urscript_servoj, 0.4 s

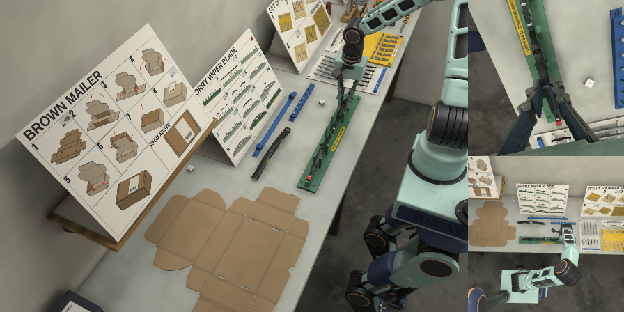R joints 83 41 53 117 -47 46 -91, 358 -281 930, 0 -1 -100, 100 -1 0, 14. Torso joints 401. Base. Camera 122 910 1926, 35 -58 -73, -89 -45 -7
servoj([1.4459, 0.7168, 0.9287, 2.0349, -0.8222, 0.8092, -1.5808])
rq_move(230)
set_torso([0.401])
set_base([0.000, 0.000, 0.0000])

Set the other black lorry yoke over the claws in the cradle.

servoj([1.4357, 0.7259, 0.9158, 2.0343, -0.8320, 0.8002, -1.5735])
rq_move(255)
set_base([0.000, 0.000, 0.0001])
